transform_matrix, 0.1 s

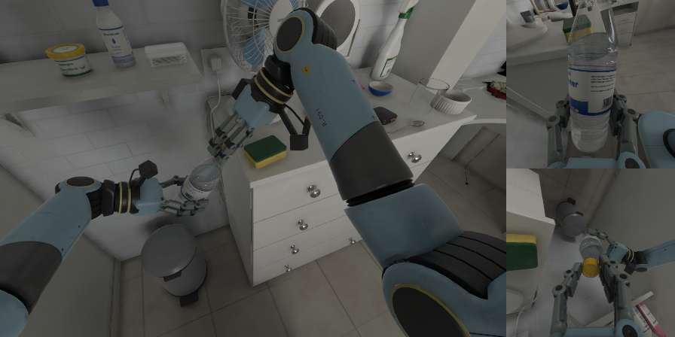R 464 -93 1049, 18 53 -83, -51 77 38, 30. L 494 -24 909, 8 -89 -45, -98 2 -20, 55. Head -21 46. Camera 146 -29 1334, 64 -25 -72, -37 -93 0
right matrix: -0.843 -0.506 0.182 0.464 -0.352 0.775 0.525 -0.093 -0.407 0.379 -0.831 1.049; gripper: 0.030
left matrix: -0.189 -0.979 0.078 0.494 -0.456 0.017 -0.890 -0.024 0.869 -0.204 -0.450 0.909; gripper: 0.055
head: -0.375 0.805

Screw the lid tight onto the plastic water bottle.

right matrix: -0.852 -0.491 0.182 0.463 -0.337 0.781 0.526 -0.093 -0.400 0.386 -0.831 1.048; gripper: 0.056
left matrix: -0.194 -0.977 0.093 0.494 -0.454 0.006 -0.891 -0.024 0.869 -0.215 -0.445 0.910; gripper: 0.046
